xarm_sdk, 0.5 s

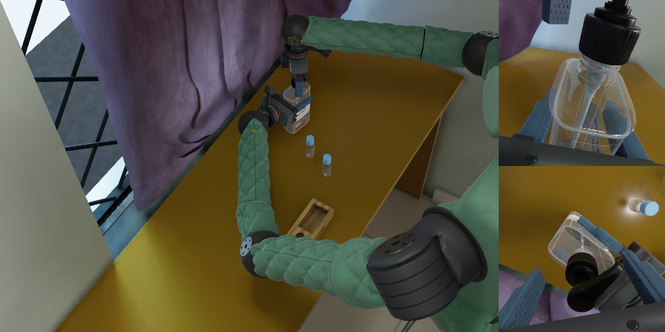R 895 -130 207, 0 0 -100, -87 50 0, 86. L 897 -146 125, 15 -97 -21, -99 -16 0, 49. Base. Camera -254 763 1860, 49 -30 -82, -58 -81 -5
right.set_servo_cartesian([895.3, -130.0, 207.0, -179.9, -0.2, -119.8])
right.set_gripper_position(668)
left.set_servo_cartesian([897.4, -146.0, 124.7, -179.7, -77.8, -81.3])
left.set_gripper_position(382)
base.move(0.0, 0.0, 0.0)

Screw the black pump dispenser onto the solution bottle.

right.set_servo_cartesian([896.0, -130.1, 206.4, -180.4, 0.1, -56.0])
left.set_servo_cartesian([897.5, -146.0, 124.6, -179.7, -77.8, -81.2])
left.set_gripper_position(310)
base.move(-0.1, 0.0, 0.0)
